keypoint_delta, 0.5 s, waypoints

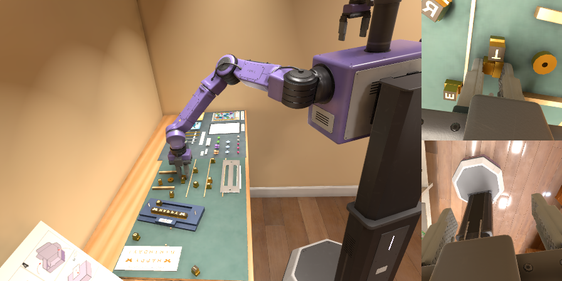R 581 231 1166, 0 100 0, 96 0 27, 94. L -200 696 920, 0 100 1, -100 0 8, 22. Base. Camera 729, -6 50 86, 99 11 0

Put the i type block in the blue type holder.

R500500500 L514465484521500497477500498 B500500500
